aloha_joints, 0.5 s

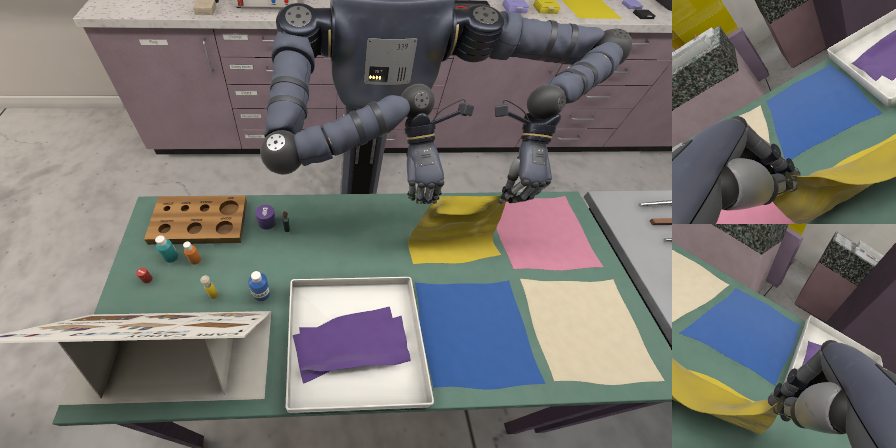R joints 70 11 -77 120 35 -104 97, 435 78 185, 4 19 -98, 100 0 4, 0, tips 14 49 124, 22 52 126, 3 45 124, -13 47 122, -28 49 109. L joints 77 83 -82 137 56 -59 66, 437 259 184, 3 -19 -98, -100 1 -3, 0, tips 16 -47 125, 23 -53 127, 3 -46 125, -13 -47 122, -27 -49 109. Torso joints 741. Base. Camera 978 -198 826, -59 6 -80, 6 100 3
[1.345, 1.447, -1.424, 2.394, 0.986, -1.030, 1.151, 0.00, 0.016, -0.047, 0.125, 0.023, -0.053, 0.127, 0.003, -0.046, 0.125, -0.013, -0.047, 0.122, -0.027, -0.049, 0.109, 1.225, 0.187, -1.351, 2.086, 0.610, -1.809, 1.693, 0.00, 0.014, 0.049, 0.124, 0.022, 0.052, 0.126, 0.003, 0.045, 0.124, -0.013, 0.047, 0.122, -0.028, 0.049, 0.109, 0.741, 0.000, 0.000, 0.000]

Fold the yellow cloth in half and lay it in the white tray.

[1.544, 1.353, -1.437, 2.346, 1.136, -1.153, 1.139, 0.00, 0.020, -0.085, 0.103, 0.018, -0.028, 0.114, 0.005, -0.035, 0.119, -0.013, -0.048, 0.122, -0.027, -0.049, 0.109, 1.377, 0.247, -1.304, 2.075, 0.785, -1.778, 1.679, 0.00, 0.020, 0.086, 0.102, 0.019, 0.028, 0.114, 0.005, 0.035, 0.118, -0.013, 0.047, 0.122, -0.028, 0.049, 0.109, 0.741, 0.000, 0.000, 0.000]
